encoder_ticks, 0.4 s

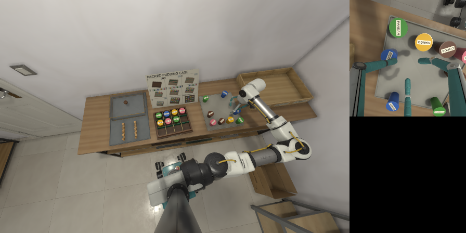R joints 82 102 -75 113 93 -91 -55, 365 -620 104, 0 0 -100, 41 91 0, 59, tips 0 -36 200, 31 18 199, -31 18 199. Torso joints 299. Base. Camera 97 -30 980, 38 -12 -92, -32 -95 -1
2976,3211,1200,3331,3111,1008,1421,59,0,-36,200,31,18,199,-31,18,199,299,0,0,2048

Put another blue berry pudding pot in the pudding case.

2960,3215,1178,3237,3098,1037,1351,59,0,-36,200,31,18,199,-32,18,199,299,0,0,2048
